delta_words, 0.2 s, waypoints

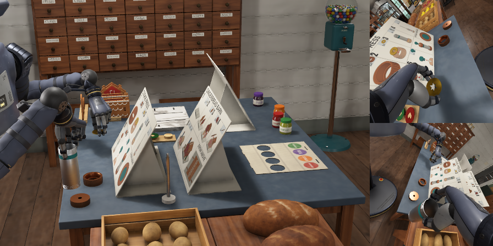R -356 653 1478, 1 100 0, 14 0 99, 46, tips 16 16 124, 24 77 125, 6 76 125, -10 43 56, -22 41 51. L -363 816 2051, 1 100 0, -51 0 86, 47, tips 15 -15 124, 24 -77 125, 7 -77 125, -10 -42 56, -22 -41 51. Camera 1731, 0 36 93, 100 1 0

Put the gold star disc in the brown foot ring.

R right 0 close 15t502529493i497484497m500486496r500500500l501499501 L left 13 down 7 near 57 cw 2 close 15t501488499i499506499m500507498r500500501l500500500
